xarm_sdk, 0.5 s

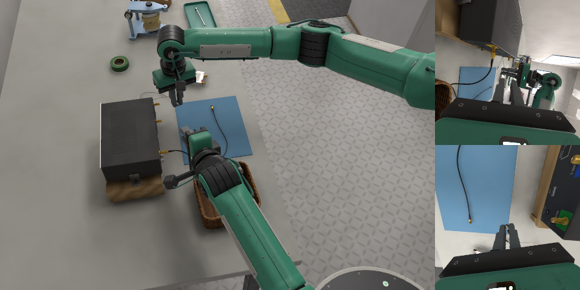R 628 -619 75, 2 1 -100, 94 35 2, 8. L 608 -420 160, 31 -89 -34, 2 -35 94, 14. Camera 593 180 907, -6 -60 -80, -99 11 0
right.set_servo_cartesian([628.0, -618.6, 75.1, 178.6, -0.2, 110.3])
right.set_gripper_position(64)
left.set_servo_cartesian([607.5, -420.0, 160.3, 109.9, -5.2, 17.4])
left.set_gripper_position(109)

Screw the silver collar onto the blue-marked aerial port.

right.set_servo_cartesian([619.8, -612.0, 102.8, 179.8, -0.5, 88.1])
right.set_gripper_position(0)
left.set_servo_cartesian([607.5, -420.0, 160.4, 109.9, -5.2, 17.4])
